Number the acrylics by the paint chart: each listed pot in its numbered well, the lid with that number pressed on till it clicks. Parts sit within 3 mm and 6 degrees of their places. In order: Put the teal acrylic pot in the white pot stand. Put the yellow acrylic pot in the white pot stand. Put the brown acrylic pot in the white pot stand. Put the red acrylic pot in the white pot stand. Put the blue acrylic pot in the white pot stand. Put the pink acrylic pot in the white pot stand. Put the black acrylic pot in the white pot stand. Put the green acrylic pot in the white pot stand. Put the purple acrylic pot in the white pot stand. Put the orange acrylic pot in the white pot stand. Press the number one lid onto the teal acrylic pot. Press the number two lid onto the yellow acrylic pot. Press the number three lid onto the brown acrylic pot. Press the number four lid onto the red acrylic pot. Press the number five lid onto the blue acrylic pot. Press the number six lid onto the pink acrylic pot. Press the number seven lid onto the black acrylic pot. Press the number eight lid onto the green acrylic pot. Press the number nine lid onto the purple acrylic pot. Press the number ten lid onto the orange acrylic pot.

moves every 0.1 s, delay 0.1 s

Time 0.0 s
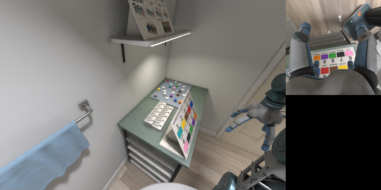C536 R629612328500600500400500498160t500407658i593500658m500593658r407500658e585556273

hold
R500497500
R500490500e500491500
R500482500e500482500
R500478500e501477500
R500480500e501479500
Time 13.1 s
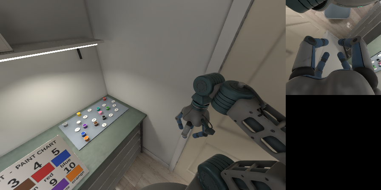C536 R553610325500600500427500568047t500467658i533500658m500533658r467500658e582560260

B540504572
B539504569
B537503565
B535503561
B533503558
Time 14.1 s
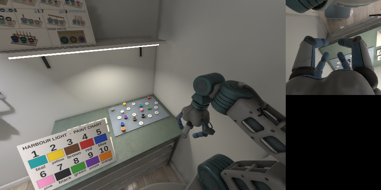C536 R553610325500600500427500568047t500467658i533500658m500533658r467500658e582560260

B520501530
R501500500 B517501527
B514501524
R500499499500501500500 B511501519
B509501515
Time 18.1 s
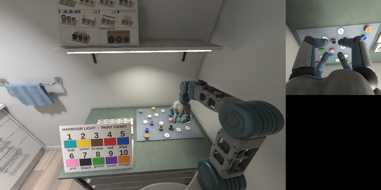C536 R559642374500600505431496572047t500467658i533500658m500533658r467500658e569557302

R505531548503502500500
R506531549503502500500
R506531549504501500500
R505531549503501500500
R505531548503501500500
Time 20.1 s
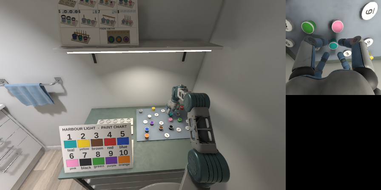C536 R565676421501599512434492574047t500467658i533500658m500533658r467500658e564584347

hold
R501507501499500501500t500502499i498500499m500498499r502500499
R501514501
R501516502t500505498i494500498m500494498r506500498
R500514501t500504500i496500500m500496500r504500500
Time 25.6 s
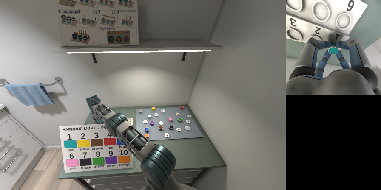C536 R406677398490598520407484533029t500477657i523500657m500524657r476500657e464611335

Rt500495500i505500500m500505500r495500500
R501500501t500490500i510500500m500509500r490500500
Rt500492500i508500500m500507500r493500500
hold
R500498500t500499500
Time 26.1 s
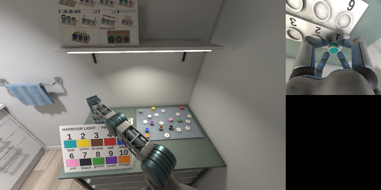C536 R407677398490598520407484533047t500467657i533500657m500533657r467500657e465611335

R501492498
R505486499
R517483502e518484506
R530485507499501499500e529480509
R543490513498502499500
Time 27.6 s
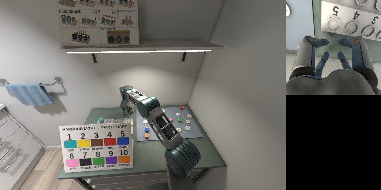C536 R468671419496599514415489552047t500467657i533500657m500533657r467500657e508593350

R551502519498506499500
R552502519498506499500
R552502520497506499500
R552501520498505500500
R552501519498505500500
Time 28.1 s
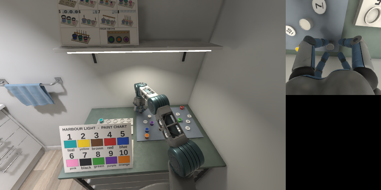C536 R495672429498600510421493561047t500467657i533500657m500533657r467500657e522595357

R552501520499505499500
R550503520499504499500
R548504518
R544506516500501500500
R531509512
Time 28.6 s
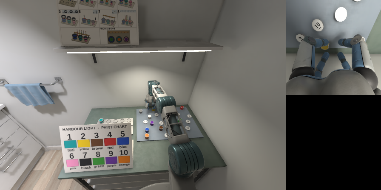C536 R522674440499600508424494565047t500467657i533500657m500533657r467500657e533603363

R516510508
R506506504
hold
hold
hold
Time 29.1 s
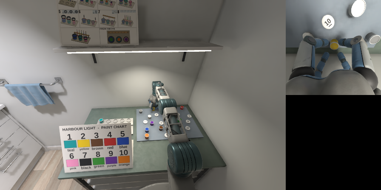C536 R526677442499600508424494565047t500467657i533500657m500533657r467500657e535607365

R498503500
R497507501
R498509501t500503499i495500498m500495498r505500498
R499509501t500502500i497500500m500497500r503500500
R500510501t500502499i496500499m500496499r504500499
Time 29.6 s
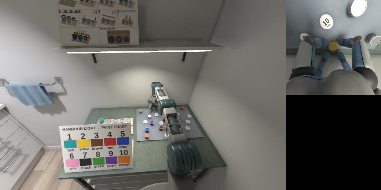C536 R525680442499600508424494565043t500469657i531500656m500531657r470500656e534609365

R500511501t500503501i498500501m500498501r502500501
R500509501t500503501i497500501m500497501r503500501
R500505501t500503501i497500501m500497501r503500501
Rt500505500i496500500m500496500r504500500
R500500500t500505500i495500500m500495500r505500500
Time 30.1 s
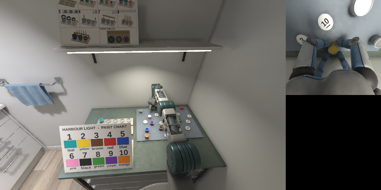C536 R525684442499600508424494565035t500473658i527500657m500527658r473500657e534612366

Rt500505500i495500500m500495500r505500500
Rt500505500i496500500m500495500r505500500
R500499500t500501499i499500499m500498499r501500499
R500494499t500504498i495500497m500494497r506500497
R499486498t500507496i490500495m500489495r510500495
R493478495t500508496i488500495m500487494r513500494
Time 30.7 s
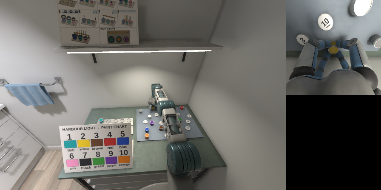C536 R525682442499600508424494565028t500477657i524500657m500524658r476500657e534609365

R484475491r512500495e496481494
R468480485500499500500
R457488481500498500500
R450494479501497500500
R449498479501496500500
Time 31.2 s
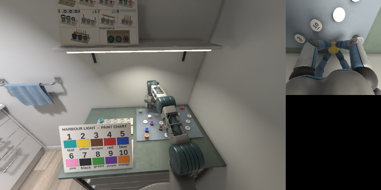C536 R510672435499600509423494564027t500477657i523500657m500523657r477500657e527597359

R450499479501496500500
R450499479501496501500
R449499479501495501500
R450499479501495500500e476497488
R450499479501495500500e476501489
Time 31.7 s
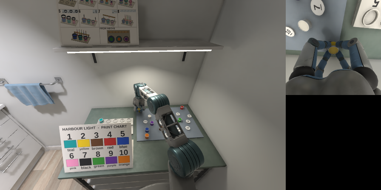C536 R483672424498599512418492557027t500477657i523500657m500523657r477500657e514592353

R450499479502495501500
R450499479502495501500
R449499479502495501500
R449500479501496500500
R450499479501496500500
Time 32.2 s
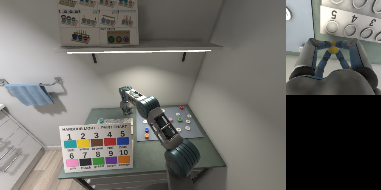C536 R456672413496599514414489549027t500477657i523500657m500523657r477500657e500593347

R450499479502496500500
R450499480502497501500
R452500480501498501500
R456501482
R466503487
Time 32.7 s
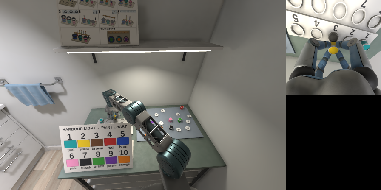C536 R430671402495599516411488545027t500477657i523500657m500523657r477500657e482598341

R477504492
R489502497
hold
hold
R501500500
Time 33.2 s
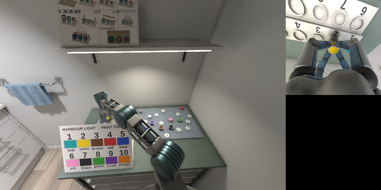C536 R422673399495599516411488545027t500477657i523500657m500523657r477500657e477601339

hold
hold
R500504500
R499510500
R499513500e500510502
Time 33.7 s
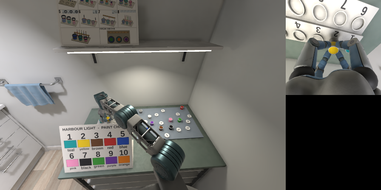C536 R422674399495599516411488545027t500477657i523500657m500523657r477500657e477602339

R500511500t500505499i492500497m500490496r509500497
R501506500t500502500i497500499m500497499r503500499
R501501500t500499500i501500500m500501500r499500500
Rt500497500i503500500m500503500r497500500
Rt500495500i505500500m500505500r495500500
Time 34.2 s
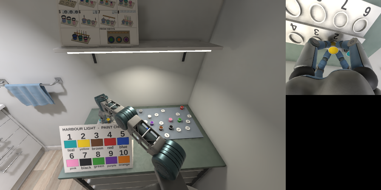C536 R421677399494599516411488545029t500476657i524500657m500524658r476500657e477604340

Rt500490500i509500500m500509500r491500500
Rt500493500
Ri505500500m500505500r495500500
R500498500t500499500
R500492499
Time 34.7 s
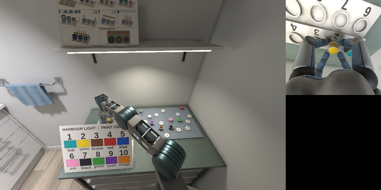C536 R422678399494599516411488545047t500468657i533500657m500533658r467500657e477604340

R505486497
R517483494
R531484494499501499500
R544490494498502499500
R551496493498502500500
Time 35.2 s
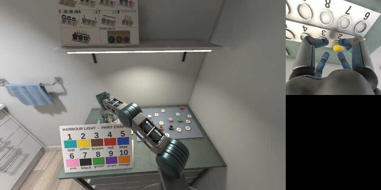C536 R430671397495599516412488545047t500467657i533500657m500533658r467500657e488593338

R556499493497503500500
R556500493497503499500
R555502493497504499500
R555502493496504499500e541486496
R556501493496504499500
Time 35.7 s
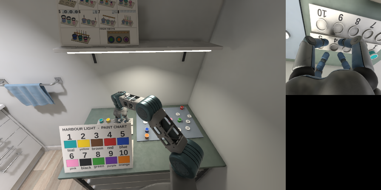C536 R460671393497599513414491551047t500467657i533500657m500533658r467500657e512581336

R555502494496504499500
R554502493496504499500
R555501494496505499500
R556501494496505499500
R555501494497504499500
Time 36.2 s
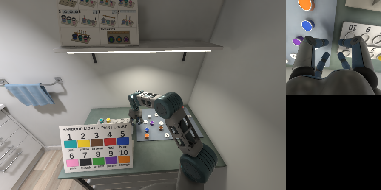C536 R489672389499600507419495558047t500467657i533500657m500533658r467500657e531574333

R555502493497503500500
R555502493497504500500
R555501493497504499500
R554502494497503499500e530496492
R552504494497503499500e529500493
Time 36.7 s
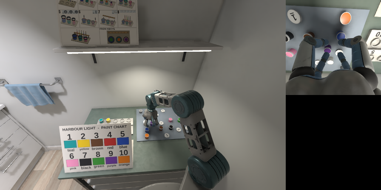C536 R519673386499600502423498564047t500467657i533500657m500533658r467500657e548570328

R546506494
R532508496
R519509498
R508506499
R502502500
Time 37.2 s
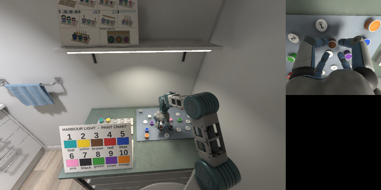C536 R537676384500600500424500565047t500467657i533500657m500533658r467500657e556570327

R500500500
hold
R500502500m500498500r501500500
R499509499t500504499i495500499m500493498r506500498
R498515499t500501500i500500501m500499500r501500500
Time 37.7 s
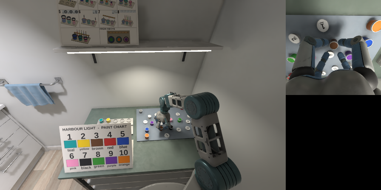C536 R537677384500600500424500565046t500467657i533500657m500532658r467500657e556571328

R499516500t500503499i495500499m500495498r505500498
R500513500t500503501i497500501m500497501r503500501
R500508500i496500501
R500503500t500503501i497500501m500497501r502500501
Rt500505500i495500500m500496500r504500500
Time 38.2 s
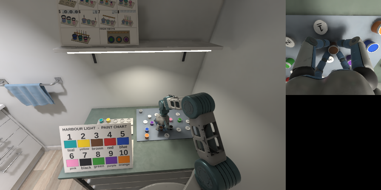C536 R536684383500600500424500565036t500472658i528500658m500527657r473500657e554573330

R500500500t500506500i494500500m500495500r505500500
Rt500506500i494500500m500495500
Rt500501500i495500500m500499500r501500500
R500498500t500503498i496500498m500496498r504500498
R500493500t500506497i491500496m500491496r509500496
